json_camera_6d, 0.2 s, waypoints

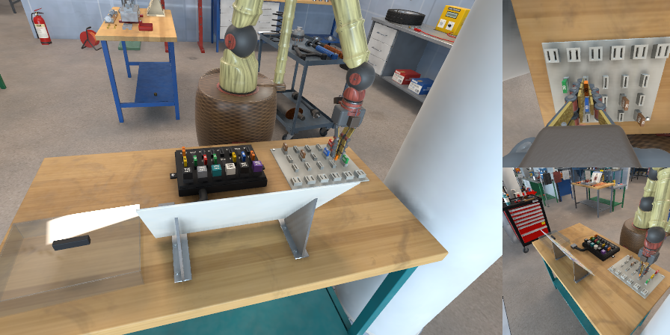R 307 -55 1001, -8 79 60, -96 10 -26, 8. Camera 606, 9 -78 -61
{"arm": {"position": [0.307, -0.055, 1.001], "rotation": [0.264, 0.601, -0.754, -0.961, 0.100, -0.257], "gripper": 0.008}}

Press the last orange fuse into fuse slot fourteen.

{"arm": {"position": [0.297, -0.085, 0.977], "rotation": [0.263, 0.604, -0.753, -0.961, 0.098, -0.258], "gripper": 0.000}}
